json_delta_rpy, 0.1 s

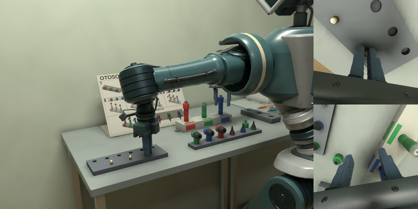R 419 -20 921, 1 0 -100, 79 61 1, 46. L 300 415 830, 0 -1 -100, 62 -79 1, 8. Base. Camera -587 796 1248, 87 -42 -24, -44 -89 -5

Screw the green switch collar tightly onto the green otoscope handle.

{"right": {"position": {"x": -5.7, "y": -11.9, "z": -5.7}, "rotation": {"roll": 0.2, "pitch": 0.0, "yaw": 4.0}}, "left": {"grip": 0.05}}
